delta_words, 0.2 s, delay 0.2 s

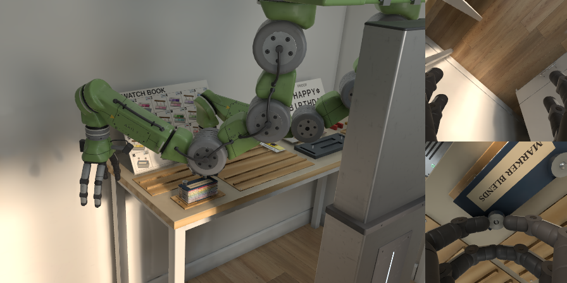R 5 657 1277, 0 100 7, -100 0 8, 13, tips 18 -14 131, 18 16 131, -18 5 129, -18 -6 130. L -273 567 998, 0 100 0, -15 0 -99, 126, tips 18 72 147, 18 -72 147, -18 -71 147, -18 71 147. Base. Camera 711, 2 39 92, 100 -4 0

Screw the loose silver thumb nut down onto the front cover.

R right 7 down 1 near 2 cw 23 open 1t500499500i500501501m500501501r500499501 L right 0t500500500i500500500m500500500r500500500
